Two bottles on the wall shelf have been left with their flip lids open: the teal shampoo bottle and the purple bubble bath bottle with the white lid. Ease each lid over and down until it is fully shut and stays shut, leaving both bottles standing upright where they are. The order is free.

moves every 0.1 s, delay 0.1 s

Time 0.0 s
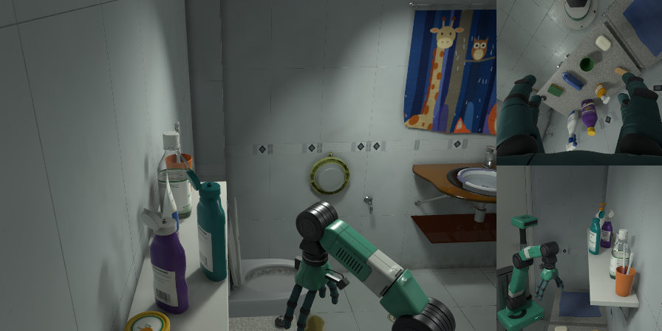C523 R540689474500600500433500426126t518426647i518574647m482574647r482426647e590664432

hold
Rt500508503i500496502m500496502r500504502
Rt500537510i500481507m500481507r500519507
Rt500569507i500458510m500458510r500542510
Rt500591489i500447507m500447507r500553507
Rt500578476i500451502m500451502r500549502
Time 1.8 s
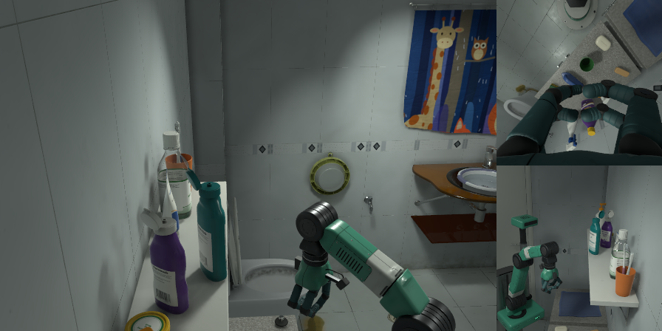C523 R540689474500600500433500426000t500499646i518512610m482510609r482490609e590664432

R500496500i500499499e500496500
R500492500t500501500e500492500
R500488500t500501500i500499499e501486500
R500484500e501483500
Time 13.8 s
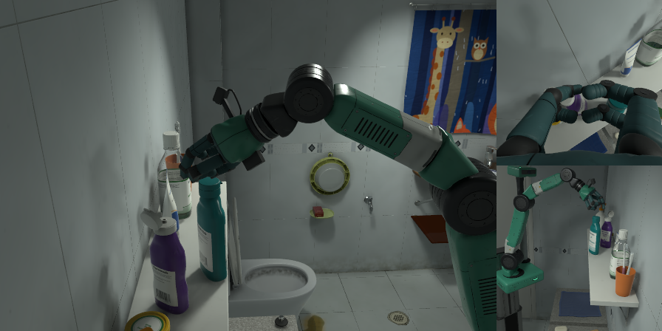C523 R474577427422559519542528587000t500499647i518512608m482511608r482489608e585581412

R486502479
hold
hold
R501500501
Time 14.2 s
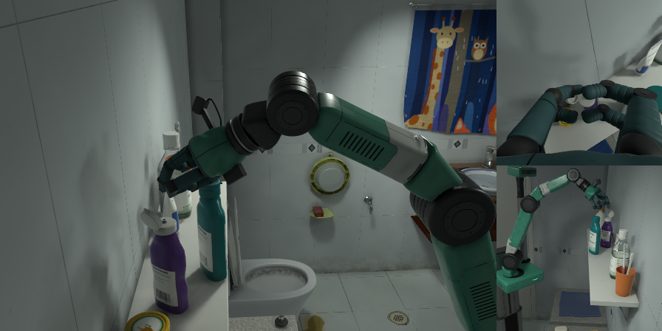C523 R469578420422559518541527587000t500500647i518512608m482511608r482489608e581583410

hold
R499500498
R492500488
R485500478
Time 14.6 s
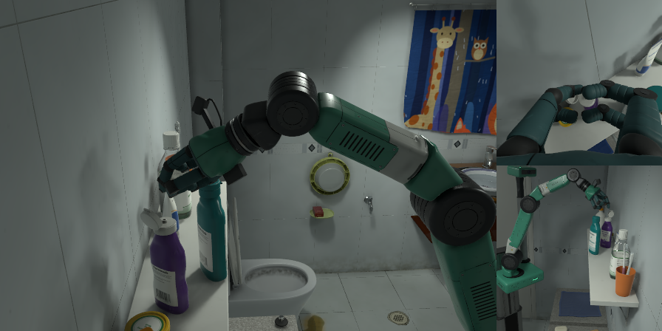C523 R469578420421559518541528587000t500500647i518512608m482511608r482489608e580583410

R481502473
R482503475
R488508482
R494514489
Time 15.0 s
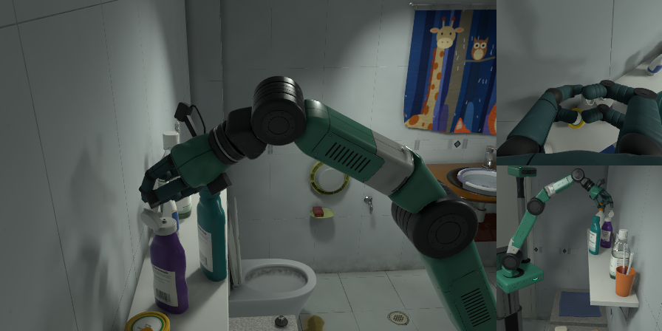C523 R462578410422559518541527587000t500500647i518512608m482511608r482489608e572587405

R498520495
R500520499
R502514502
R503506505
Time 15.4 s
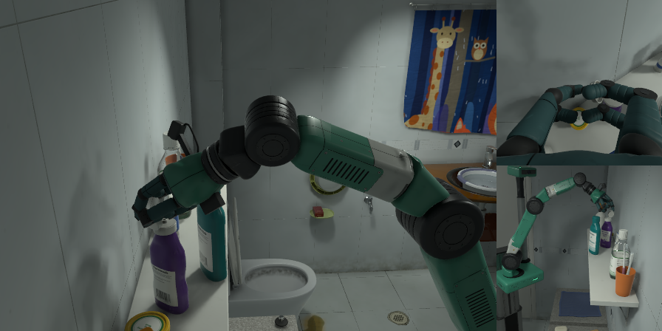C523 R461586408421559518541527587000t500500647i518512608m482511608r482489608e577584406

R505498507
R506494509
R507493511
R507494512
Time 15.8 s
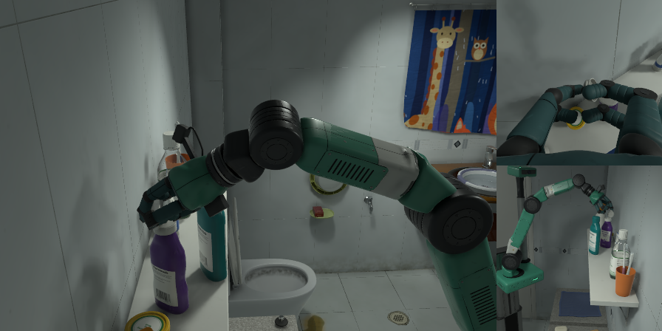C523 R463585411421559518541528587000t500500647i518512608m482511608r482489608e579583407

R507498512
R507501512
R506503512
R506504511
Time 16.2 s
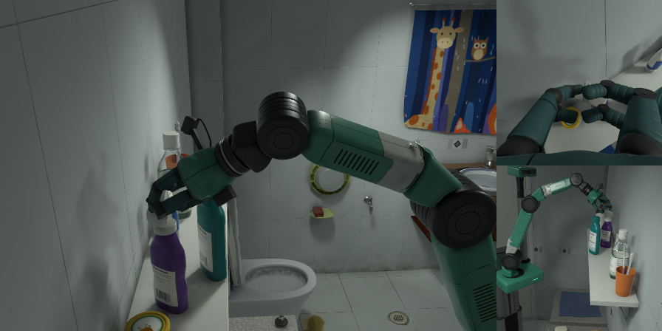C523 R466584416421559518541528587000t500500647i518512608m482511608r482489608e583582409

R505506510
R504508509
R503508507
R502507505
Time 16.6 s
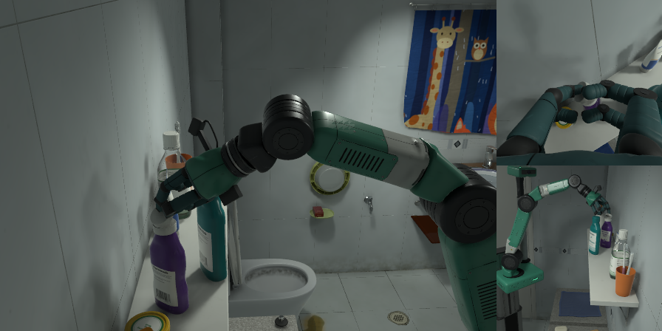C523 R468587419421559518541528587000t500500647i518512608m482511608r482489608e586581410

R502506504
R501505503
R501505501
R499506500
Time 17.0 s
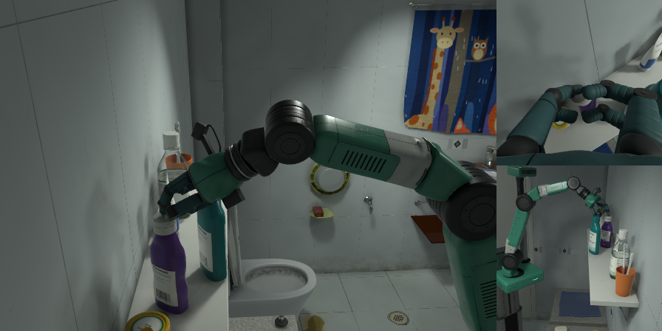C523 R468589421421559518541528587000t500500647i518512608m482511608r482489608e588580411

R498508500
R497509501
R497511501
R496512501t498502499
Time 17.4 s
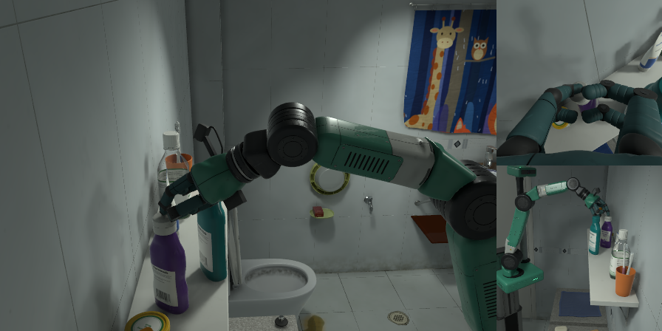C523 R469589421420558518540528587000t502499648i518512608m482511608r482489608e589580411

Rt498503498
R495512501t497503498
hold
Rt497503498
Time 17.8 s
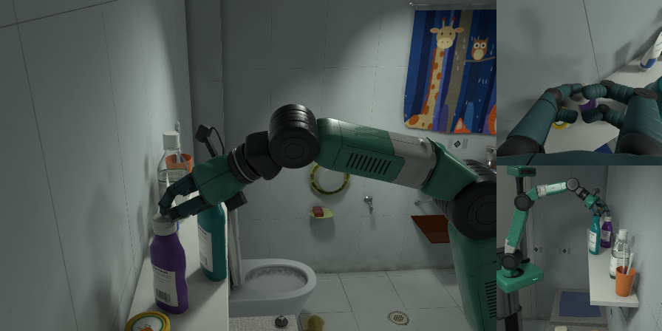C523 R469589421420557518540529587000t502499647i518512608m482511608r482489608e589580411

Rt497506497
R496509501t497507496
R496506501t497502498
R496504501t496498500
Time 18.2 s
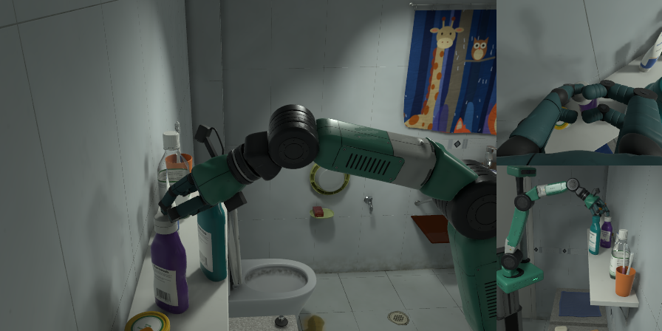C523 R469589421420557518540528587000t502506644i518512608m482511608r482489608e589580411

R497500500t496495501
R498498500
R499495500t498497500
R501488500t499498499
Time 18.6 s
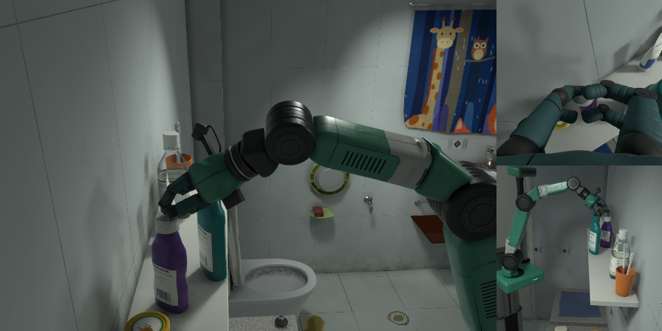C523 R468589421421559518541528587000t499502645i518512608m482511608r482489608e587581411

R504481499t500497501
R512475498t501499501
R523473498t501499502
R536475497
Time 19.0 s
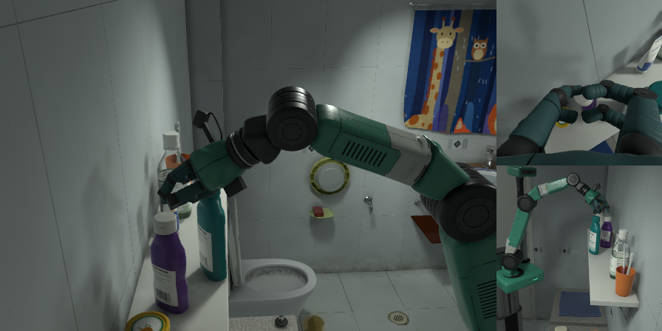C523 R471581421421559518541528587000t500500646i518512608m482511608r482489608e587581410

R544481496
R546488496
R546493496
R544496496
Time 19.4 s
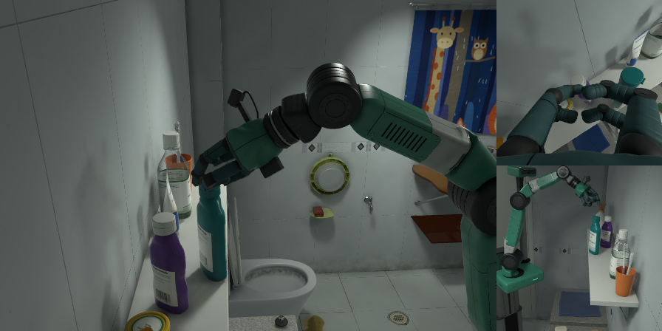C523 R487574419421559518541528587000t500500647i518512608m482511608r482489608e603577411

R542498496
R537500497
R530501498
R520501498
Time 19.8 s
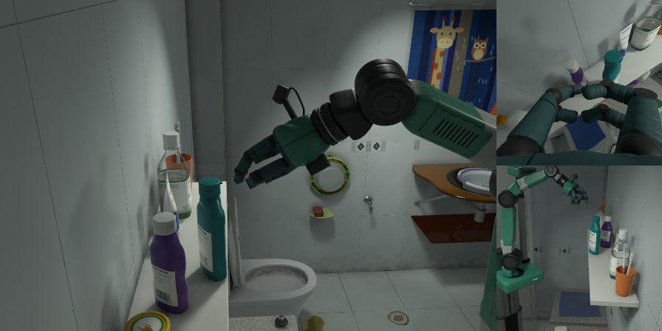C523 R503573418421559518541528587000t500500647i518512608m482511608r482489608e618577411

R510501499
hold
hold
hold
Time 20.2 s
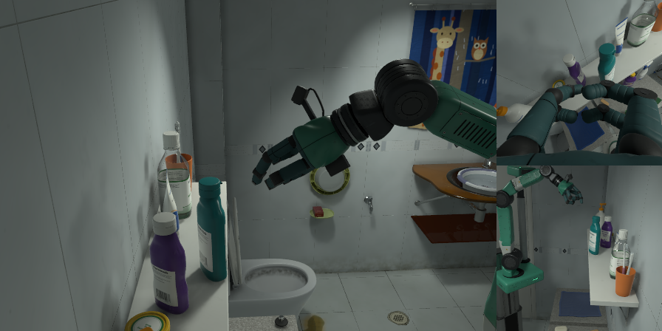C523 R507574418421559518541528587000t500500647i518512608m482511608r482489608e620577412

hold
hold
Rt502489504i500503511m500504511r500496511
Rt506467507i500520531m500520531r500480531
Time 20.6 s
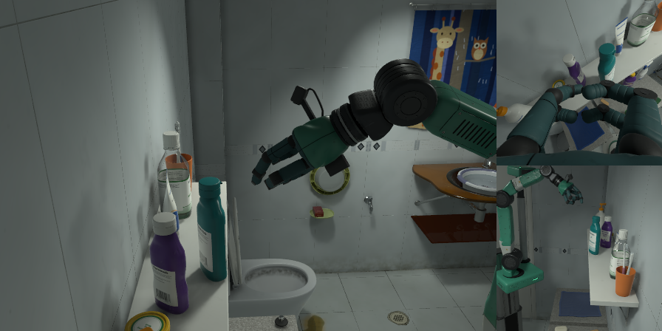C523 R507574418421559518541528587000t500499647i518512609m482511608r482489609e620577412

Rt511445504i500546538m500546538r500454538
Rt514445498i500555526m500556526r500444526
Rt510460493i500540509m500540509r500460509
Rt506477494i500522499m500523499r500477499
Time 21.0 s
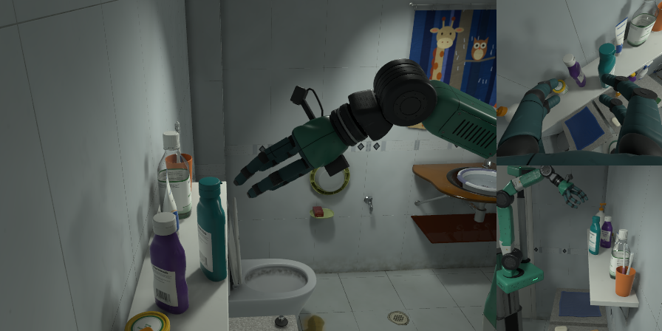C523 R507574418421559518541528587102t513442652i518560649m482560649r482440649e620577412

Rt504489496
hold
hold
hold
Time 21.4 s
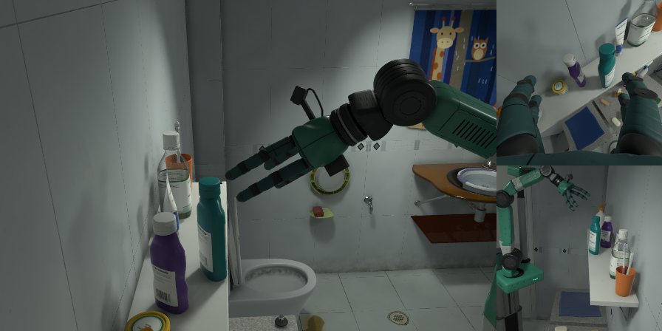C523 R507574418421559518541528587126t518426647i518574647m482574647r482426647e620577412

hold
hold
hold
hold
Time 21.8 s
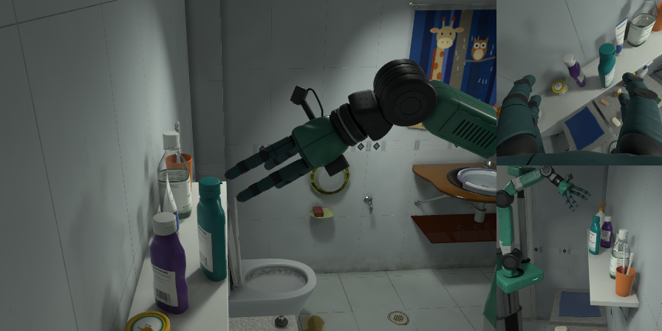C523 R507574418421559518541528587126t519425646i518574647m482574647r482426647e620577412

hold
hold
hold
hold
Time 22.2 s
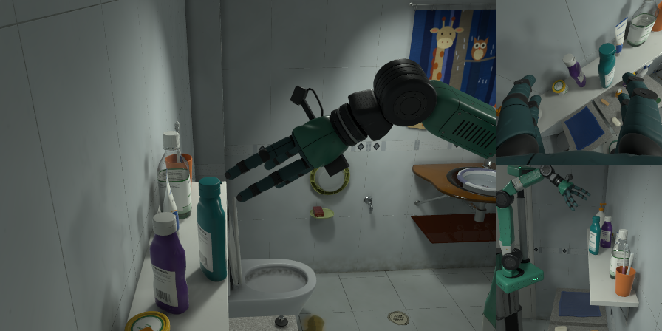C523 R507574418421559518541528587126t519425646i518574647m482574647r482426647e620577412

hold
hold
hold
hold
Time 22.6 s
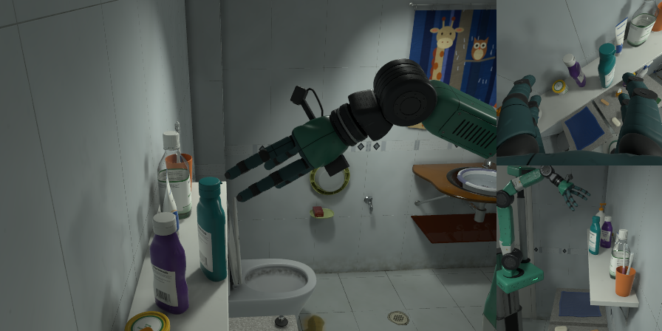C523 R507574418421559518541528587126t519425646i518574647m482574647r482426647e620577412

done
